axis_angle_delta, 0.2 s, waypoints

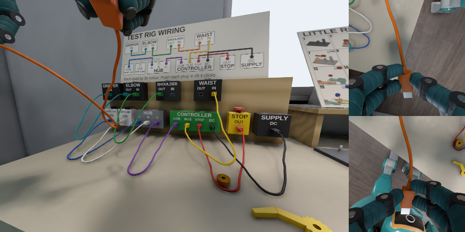R 294 53 242, -10 -6 -99, 42 -91 1, 8, tips 0 -12 145, 12 12 146, -12 13 147. L 340 258 245, 0 11 -99, -100 1 0, 7, tips 0 11 145, 12 -12 145, -12 -14 147. Base. Head 0 9. Camera 188 0 165, 99 0 -16, 0 -100 0

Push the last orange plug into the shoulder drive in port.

right position: 0.0 0.0 0.0; gripper: 0.0; thumb: 0.0 1.9 -0.9; index: 0.0 -1.5 -0.6; middle: 0.0 -1.6 -0.7
left position: 0.0 0.0 -0.1; gripper: 0.0; thumb: 0.0 -2.6 -1.5; index: 0.0 2.0 -0.9; middle: 0.0 2.1 -1.0
base: 0.0 0.0 0.0
head: 0.5 0.0
